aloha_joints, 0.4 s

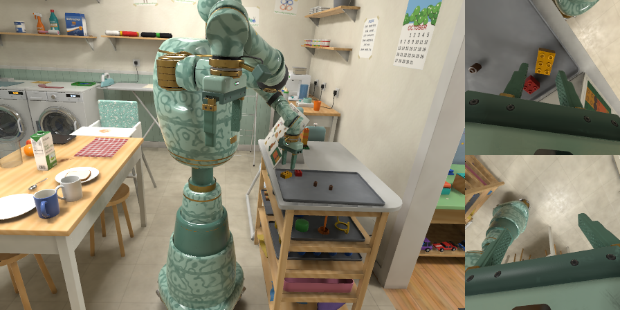R joints 94 -9 67 106 24 145 23, 336 -485 422, 0 0 -100, 0 -100 0, 110. L joints 35 51 -65 116 82 -103 152, 329 236 73, 0 1 -100, -87 49 1, 46. Torso joints 463. Base. Camera 595 -1018 610, -38 85 -37, 91 42 5
[0.615, 0.885, -1.138, 2.022, 1.430, -1.796, 2.654, 0.42, 1.636, -0.165, 1.176, 1.857, 0.419, 2.537, 0.405, 1.00, 0.463, 0.000, 0.000, 0.000]

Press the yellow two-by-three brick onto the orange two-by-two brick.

[0.611, 0.876, -1.140, 2.008, 1.422, -1.792, 2.655, 0.42, 1.636, -0.165, 1.176, 1.857, 0.418, 2.537, 0.405, 1.00, 0.463, 0.000, 0.000, 0.000]
